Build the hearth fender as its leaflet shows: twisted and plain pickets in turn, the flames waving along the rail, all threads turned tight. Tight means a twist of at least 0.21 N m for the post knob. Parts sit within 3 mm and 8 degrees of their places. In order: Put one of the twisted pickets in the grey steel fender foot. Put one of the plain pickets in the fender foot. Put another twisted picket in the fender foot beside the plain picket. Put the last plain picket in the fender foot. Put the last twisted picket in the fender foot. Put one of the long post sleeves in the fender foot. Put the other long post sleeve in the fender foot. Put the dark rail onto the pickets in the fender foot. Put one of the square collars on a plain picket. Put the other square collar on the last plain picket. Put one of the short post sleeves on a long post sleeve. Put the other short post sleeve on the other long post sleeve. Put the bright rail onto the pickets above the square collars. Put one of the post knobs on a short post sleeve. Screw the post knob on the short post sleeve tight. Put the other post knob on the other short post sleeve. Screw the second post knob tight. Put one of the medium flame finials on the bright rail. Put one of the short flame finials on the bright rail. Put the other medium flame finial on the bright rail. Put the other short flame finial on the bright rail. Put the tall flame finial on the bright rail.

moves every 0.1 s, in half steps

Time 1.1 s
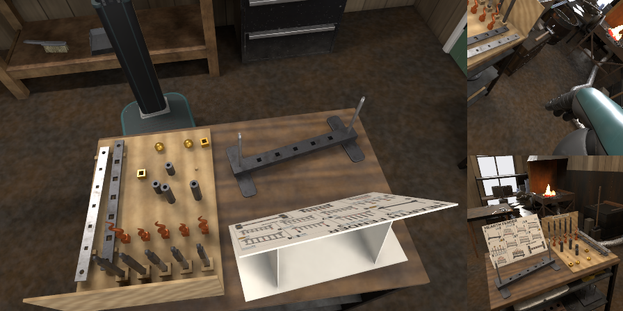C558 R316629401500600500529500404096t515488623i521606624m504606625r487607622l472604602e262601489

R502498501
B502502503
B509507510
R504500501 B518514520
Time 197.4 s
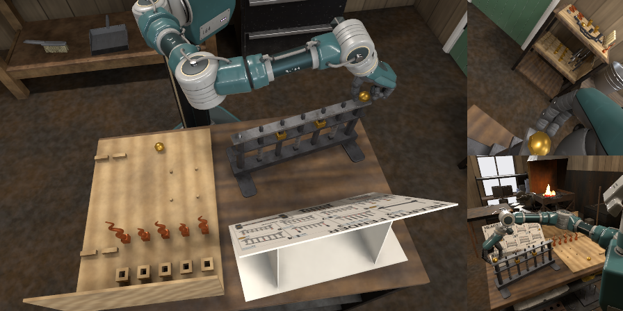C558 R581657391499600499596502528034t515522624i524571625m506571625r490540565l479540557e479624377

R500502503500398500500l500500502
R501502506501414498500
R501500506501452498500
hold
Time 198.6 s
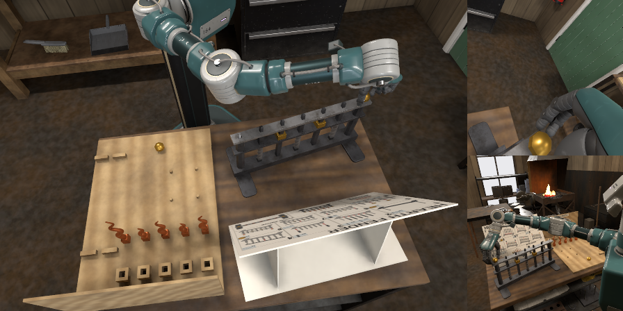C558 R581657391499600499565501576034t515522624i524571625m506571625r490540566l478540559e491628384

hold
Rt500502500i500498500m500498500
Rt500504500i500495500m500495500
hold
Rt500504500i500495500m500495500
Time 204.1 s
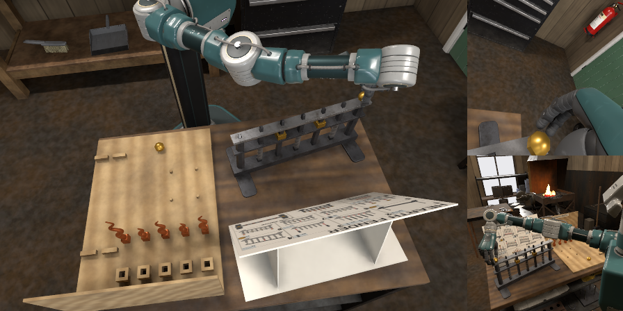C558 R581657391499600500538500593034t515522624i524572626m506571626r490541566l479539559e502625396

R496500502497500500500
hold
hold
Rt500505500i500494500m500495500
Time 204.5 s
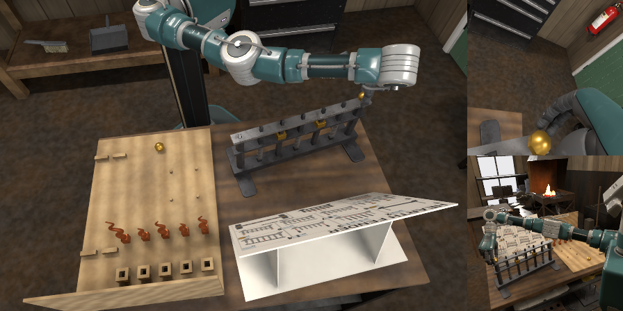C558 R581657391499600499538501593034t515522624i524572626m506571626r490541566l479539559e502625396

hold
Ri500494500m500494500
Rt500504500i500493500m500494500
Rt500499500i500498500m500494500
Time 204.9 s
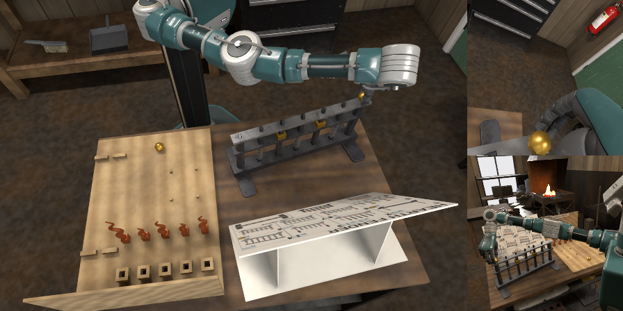C558 R581657391499600499538501593023t515526625i524565626m506564626r490541566l479539559e502625396

Ri500499499m500494500
Rt501506498i499495498m500498498
R496500502t501514497i499492498m500496497r500500497l500500498
Rt501515496i499492498
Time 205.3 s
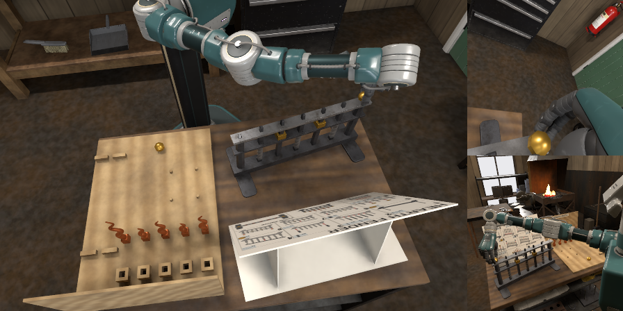C558 R581657391499600499538501593021t514527624i524564626m506563625r490541564l479540559e502625396

Rt501513497m500495498r500500497l501500497
R498498503500512500500t502512497i499492498r500500497
R498498503500534500500l501501498e457512454
R496498502500552500500r500500497l500500498
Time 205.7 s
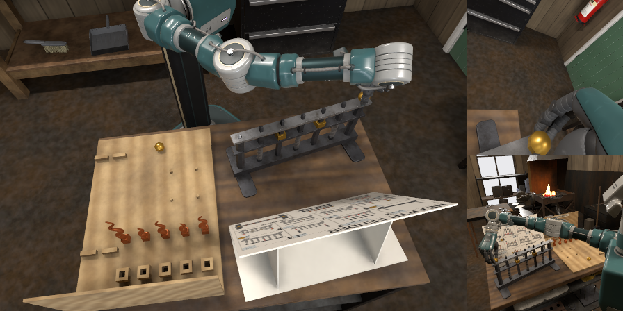C558 R581657391499600499552502585021t514528624i524564626m506563625r490541561l479540556e498626391

R495498504500562500500t503514497i498491498m500494498l500500498
R498498503498576499500t503516496i498490497m500492497r500501497l500500498
R498498503498592499500t504517496l500501498
R498498503501600498500t504517495i498490497r500501497l500501498e435478463
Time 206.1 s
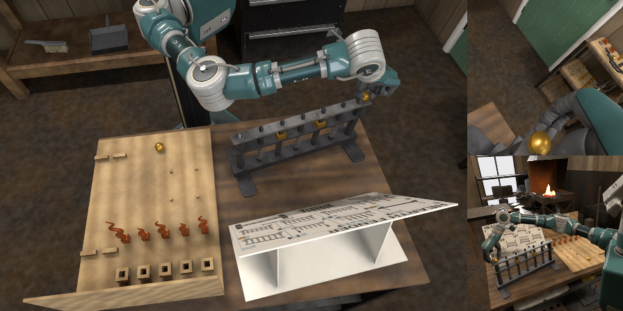C558 R581657390499600499591502542020t514528624i524564626m507563625r490541558l478540553e483628379

R496498505501598498500r500501498l500501498
R498498506500596500500
R498500506500596500500
R498498506500598500500i499489497r500501499l500501499e519478514
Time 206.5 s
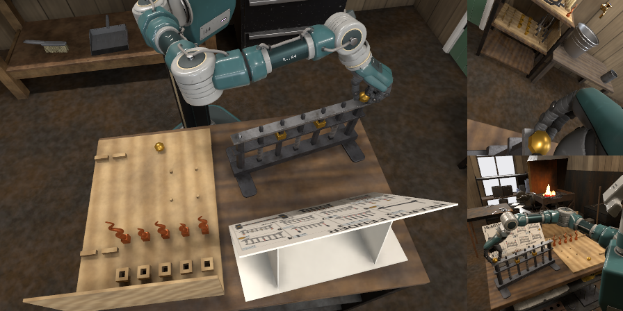C558 R581657390500600500597500474020t514528624i524565626m507563625r490542557l478541552e476620377

R501498506500602500500
R501500506499608502500
R501498506497610500500
R503500507497612500500e578468566
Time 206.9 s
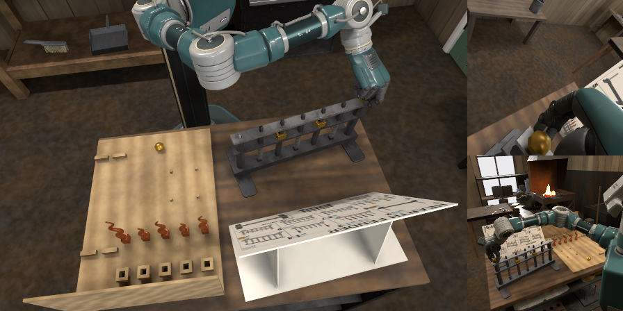C558 R580657390501600500551500414020t514528624i525564626m507563625r490543556l478542551e486615384

R502500504499612502500
R502498504499612502500t505517496m499492497
R502498504499610502500e586508592
R502498504499600502500
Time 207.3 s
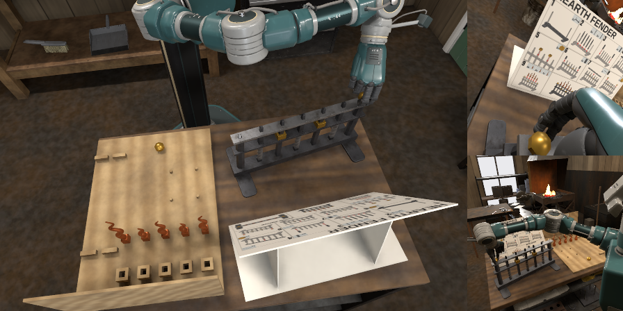C558 R580656391501600499474499403020t513527624i524563626m506562625r490543556l478542551e502613399

R501498506499562502500t507518495i498491497m500493497
R502500504499524502500
hold
hold
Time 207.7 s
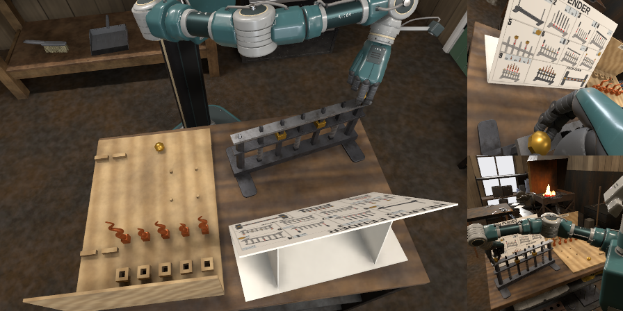C558 R580656391500600499457499410020t514528624i524564626m506562625r490543556l478542551e508615407

Rt504512497i499493498m500495498
R502498501498492499500t501504499i500498499m500498499
R502498501498456499500t500499500i500501500m500501500
R502500501500418500500t500499500i500501500m500501500e442480431
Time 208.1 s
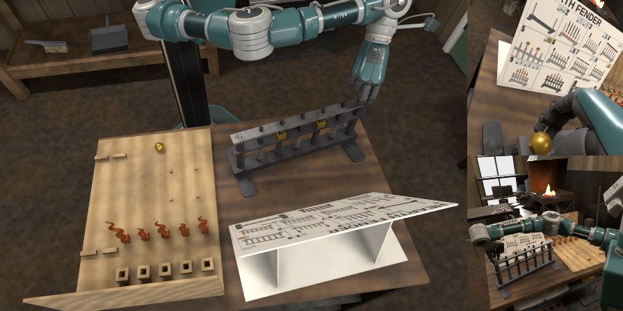C558 R581657391500600498476498403023t514526624i524565626m506564626r490543556l478542551e506614404

R500498503502398501500t500498500i500502500m500502500
R499498504500392500500t500498500i500502500m500502500
R499498504500392500500t500494500i500507500m500507500r500499502l500499501
R499498502500392500500t501496500i500505500m500507500r500499504l501498503e424514435
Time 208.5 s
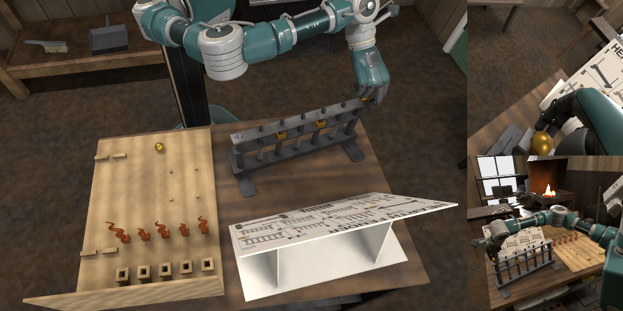C558 R581657391499600499552499414032t514522624i524570626m506569626r490542557l478542551e490613387

R499498502501392498500t501498500m500505500l501498506
R499498502503392500500t501501500m500501500r500499506l501499504
R502500501500394500500e460542466
R502498501500398500500r500499505l500500502
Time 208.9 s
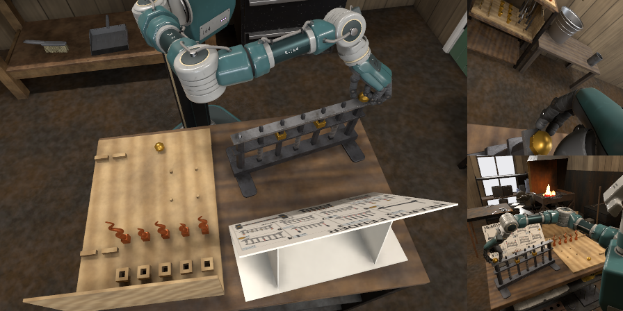C558 R581657391499600498597501476034t515522624i524571626m506572626r490541563l479540556e478619378

R502498501501402498500r500499503
R502500501503404500500r500500502
R502502501502404501500l500500502
R500500503500400500500
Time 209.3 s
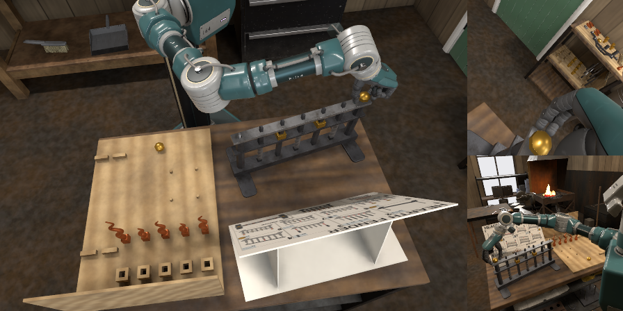C558 R581657390498600499590502544034t515522624i524571626m506571626r490540565l478540558e480627378

R499500504500402500500e569508545
R499500504500416500500l501499501
R500496503500428500500
R500500503500438500500
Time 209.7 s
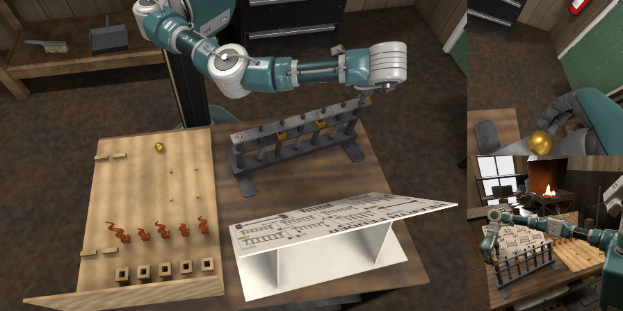C558 R581657391499600499550501587034t515522624i524571626m506571626r490540566l479539560e495627388

R499500504500460500500
hold
hold
R496500502
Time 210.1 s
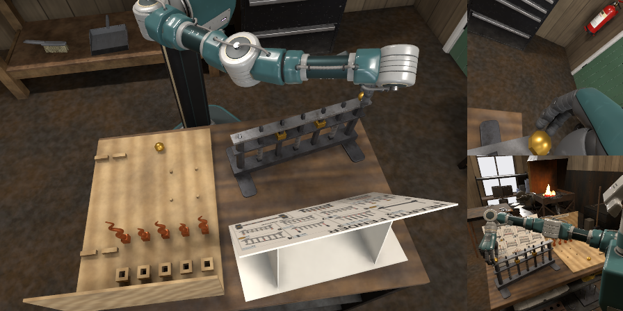C558 R581657391499600499539501592034t515522624i524571626m506571626r490540566l479539560e501625395

Rt500503500i499496500m500496500
Rt500505500i499493500m500494500
Rt500505500
Rt500505500i500493500m500494500
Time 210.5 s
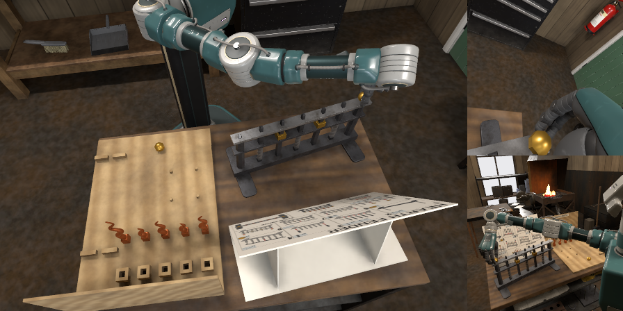C558 R581657391499600499539501592025t515526625i524566626m506566626r490540566l479539560e501625395

Rt500499500i500498500m500494500
Rt500501499i500497499m500499499
Rt501508498i499495498m500497498l500500499
Rt501515496i499492497m500495497r500500497l500500497
R498500503498504499500t501517496i499491498m500493498
R498498503498526499500m500493497
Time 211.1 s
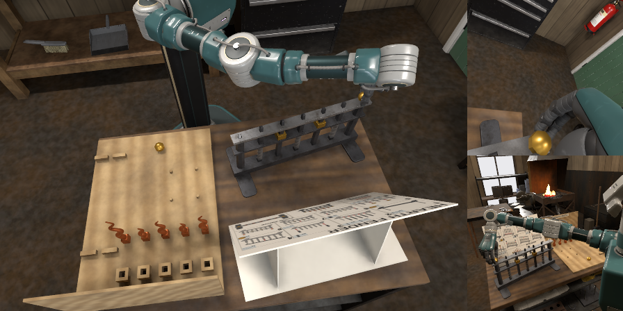C558 R581657391499600499540502592022t515527624i524565626m506564625r491540563l479539557e500626394

R498498503500550500500r500500497l501501497
R498498503500562500500t502516496i498491497e435514443
R498500503500574500500t503517495i498490497m499492497r499500497
R498498503500590500500r499500497l500500498
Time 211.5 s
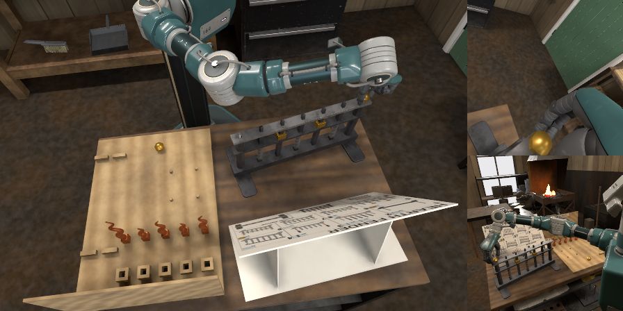C558 R581658391498600498574502567022t514527624i524564626m506564625r490540560l479540555e487628382

R498498503501600498500l500500498e435480460
R498498503500598497500r500501497l500500498
R499498504500596497500
R499500504500596500500l500501499
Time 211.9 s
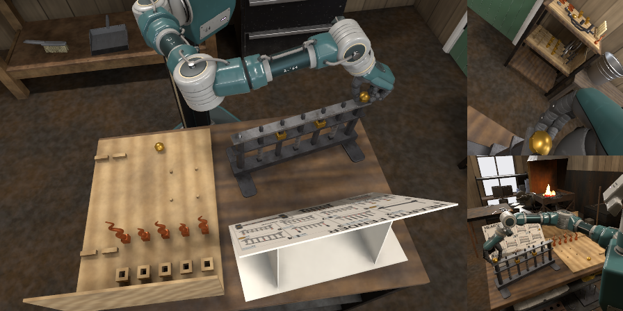C558 R581657390499600499600501503022t514528624i524565626m506564625r490541557l479540552e476623376

R499500504500596500500
R500500503497602500500t504517496r500501499l500501499
R500498503497608500500
R500498503499610502500
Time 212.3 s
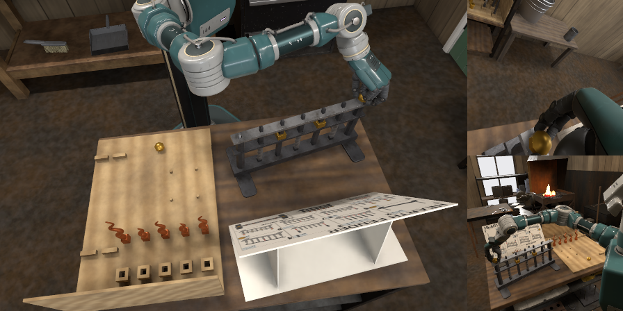C558 R580657390500600500576500435022t515528624i524565626m506564625r490542556l478541551e482615381

R500500503500610500500t503517495r499501499l500501499
R500500503497610500500e582488571
R500500503497612500500
R500498503499612502500
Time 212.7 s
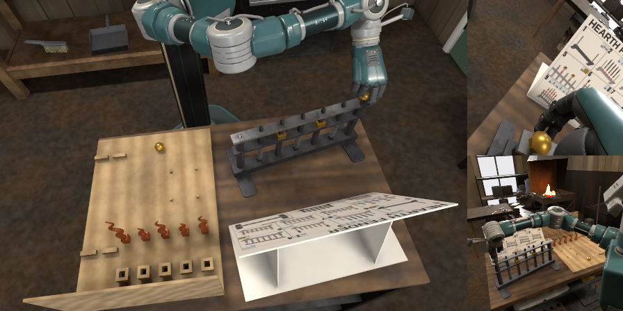C558 R580657391501600499507499400022t515527624i524564626m506563625r489543556l478542551e497613394

R500498503499606502500
R499500504499570502500
R498498503499530502500
hold
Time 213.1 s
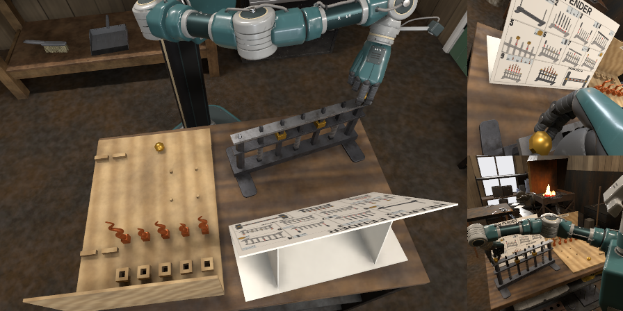C558 R580657391500600499457499410022t514527624i524564626m506564625r489543556l478542551e508616406

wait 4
R497496500
hold
hold
Rt502510498i499495499m500496499
R497498500500492500500t500501500i500499500m500499500
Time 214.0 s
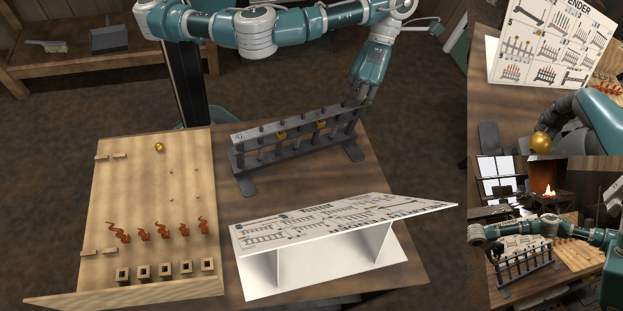C558 R580657391500600499457499410022t514527624i524564626m506564625r489543556l478542551e508616407

R498498499500456500500t500499500i500501500m500501500e468484462
R498498499500416500500t500499500i500501500m500502500
R497498500500394500500t500498500i500502500m500503500
R498500503500388500500t500498500i500503500m500503500e420496420
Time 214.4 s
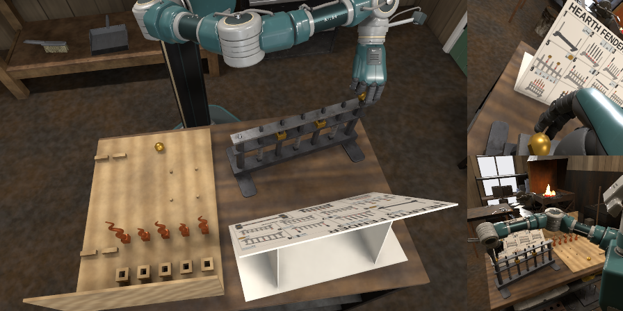C558 R580657390500600499506499400026t514524625i524566626m506566626r489543556l478542551e498613395

R498500503500386500500t500496500i500507500m500505500r500498502l500499501
R499500504500386500500t500496499i500505499r500498506l501498505
R500500503503386500500t500499500r500499505l500498504e428530443
R500500503503386500500m501502500r500500503l501498506
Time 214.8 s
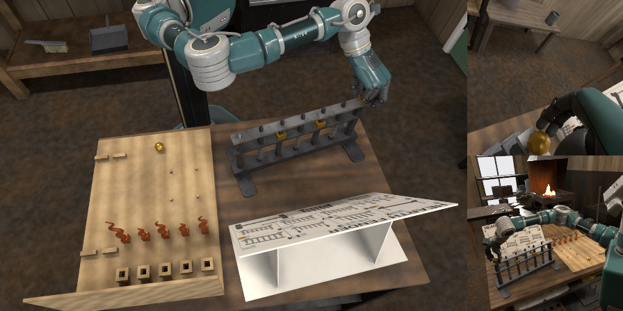C558 R580657390499600499577500437035t514520624i524571625m506570626r490541560l478540554e482615381

R500498503501392498500t501502500r500500505
R500500503501398498500l501499504
R502500504501400498500r500500504
R502500504501402498500e521538505
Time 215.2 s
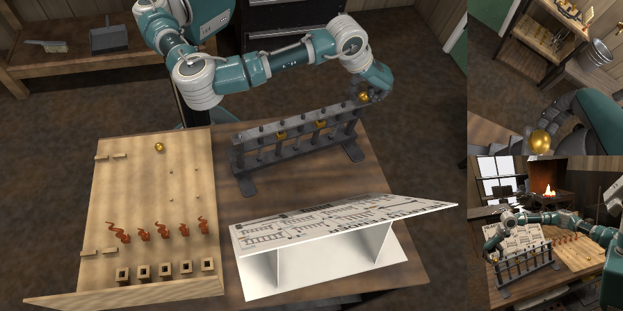C558 R580657390499600499600501507034t515522624i524571625m507572626r490540565l479539559e477624376

R500500503500402500500
R500500503500398500500
R502502504500402500500
R501500506500428500500
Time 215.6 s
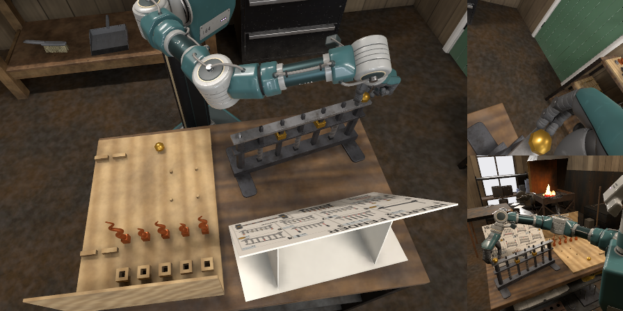C558 R581657390499600499570502571034t515522624i524571625m507572626r490541565l479539559e488629383

R499498504500452500500
R496498502500464500500
R499500502499466502500
R500500503499468502500
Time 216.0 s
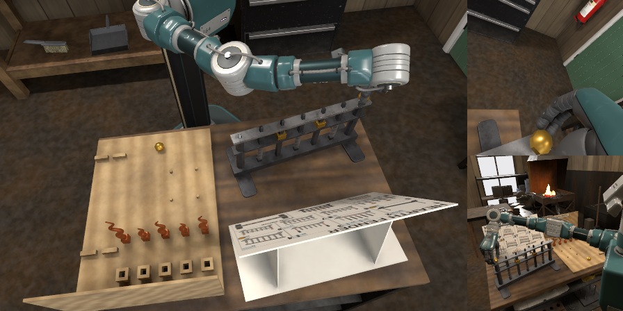C558 R580657390499600499545501589034t515522624i524571625m507572626r490541565l479539559e498627391

R501500506499468502500
R498500506498472499500
hold
R495498504
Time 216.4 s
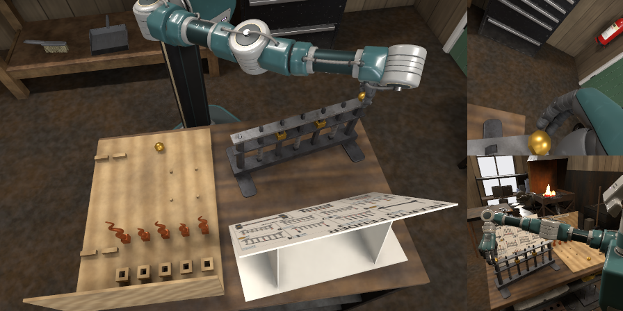C558 R581657391499600499528501596034t515522624i524571625m507572626r490541565l479539559e507622402

R493500503499500502500
R495500504
hold
hold
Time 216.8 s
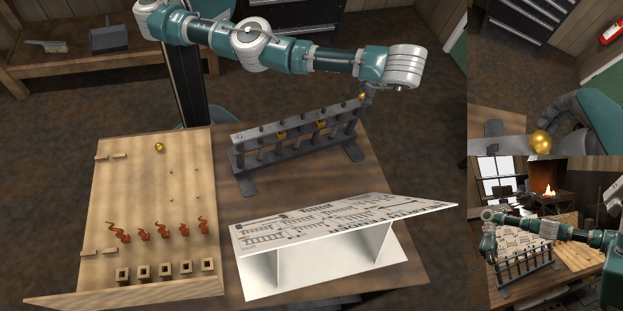C558 R581657390499600499528502596034t515522624i524571625m507572626r490541565l479539559e508622403

Rt500504500i500496500m500494500
hold
Rt500504500i500496500m500494500
Rt500504500i500496500m500494499
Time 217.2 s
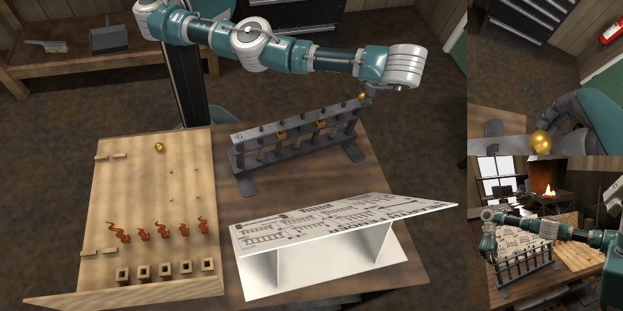C558 R581657390499600499528502596026t515526624i524568625m507567626r490541565l479539559e508622403

Rt500504500i500496500m500499499
Ri500501500
Rt500504499i499498500m499496499
Rt501510497i499495499m499492498r500500498l501501498
Rt501516495i499491497m499489496r500500497
Rm500490496l501500497
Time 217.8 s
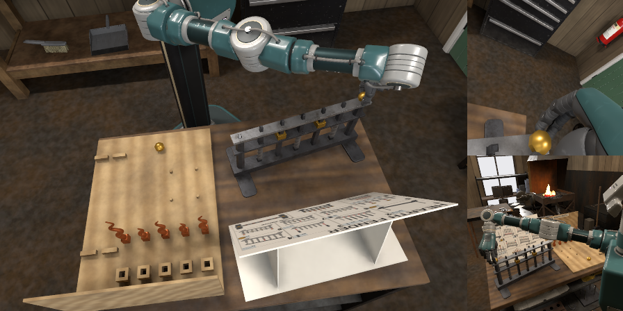C558 R581657390498600499528502596022t515529624i524566625m506565626r490541564l479539558e508622403

R498500503500506500500t501516495i499491497m500490496r500500497l501500497
R498500503500520500500m500490497r500500497
R495498504500530500500l500500498
R495498504501534498500r500501497l500500498e447518437
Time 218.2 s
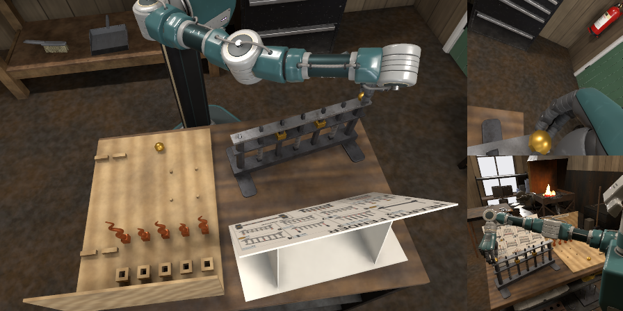C558 R581657390498600499539502592021t514529624i524566625m506565626r490541561l479539555e501626394

R498500503500534500500
R498500503500534500500t503515496r500501497l500501498
R498500503500536500500
R498500503500554500500
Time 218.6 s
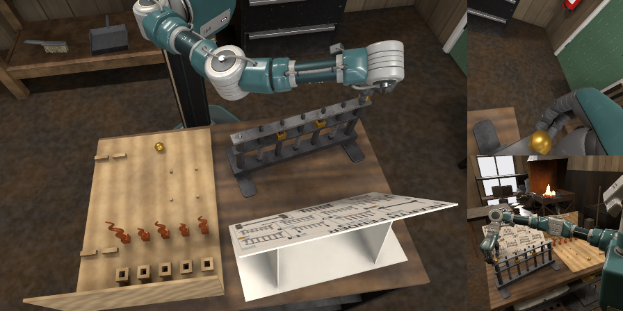C558 R581657390498600499561502579021t515529624i524566625m506564626r490541558l478540553e492628386

R498500503500580500500i498492498r500501498l500501499
R498500503498596499500e428490456
R498500503500598497500
R499500504501596498500
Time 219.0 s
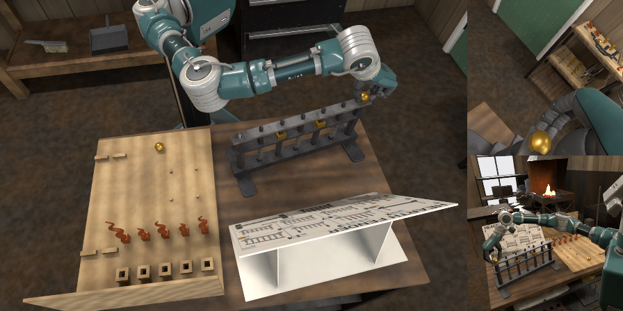C558 R581657390499600499596501528021t516529624i523566625m506564626r490542556l478541551e478626377

R499500504500596500500
R499500504500596500500e503452510
R499500504500600500500
R499500504499608502500
